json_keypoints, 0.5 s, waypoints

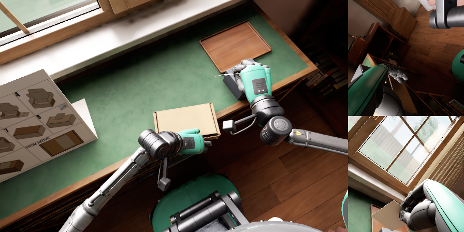R 427 -287 972, 67 -22 -71, 68 -21 70, 0, tips 16 39 123, 21 50 125, 4 50 125, -13 47 122, -28 49 109. L 314 -70 823, 20 -6 -98, 40 92 2, 73, tips 15 -3 124, 23 -91 126, 6 -91 125, -10 -40 66, -21 -39 60. Base. Camera 205 15 1476, 34 -12 -93, -45 -89 -5
{"right": {"points": [346.4, -260.5, 1057.1, 419.8, -284.7, 964.8, 433.3, -289.0, 978.8], "thumb": [15.6, 39.1, 123.3], "index": [21.1, 50.2, 124.7], "middle": [4.2, 50.0, 124.8], "ring": [-12.9, 47.2, 121.9], "little": [-28.0, 49.2, 108.9]}, "left": {"points": [290.5, -62.9, 940.3, 332.8, -27.4, 824.1, 295.8, -112.7, 821.8], "thumb": [15.0, -2.7, 124.3], "index": [23.3, -90.7, 125.7], "middle": [6.4, -90.6, 125.4], "ring": [-10.2, -40.5, 66.2], "little": [-21.5, -39.3, 59.6]}, "base": [0.0, 0.0, 0.000]}

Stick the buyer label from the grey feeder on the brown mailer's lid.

{"right": {"thumb": [16.6, 48.2, 119.9], "index": [20.3, 43.2, 121.7], "middle": [4.8, 46.8, 123.4], "ring": [-12.9, 47.1, 121.9], "little": [-27.9, 49.2, 108.9]}, "left": {"points": [331.5, -85.5, 941.7, 369.5, -45.9, 825.3, 342.5, -135.1, 823.4], "thumb": [15.1, -2.6, 124.3], "index": [23.3, -90.9, 125.6], "middle": [6.5, -90.8, 125.4], "little": [-21.4, -38.7, 59.4]}, "base": [0.0, 0.1, 0.000]}
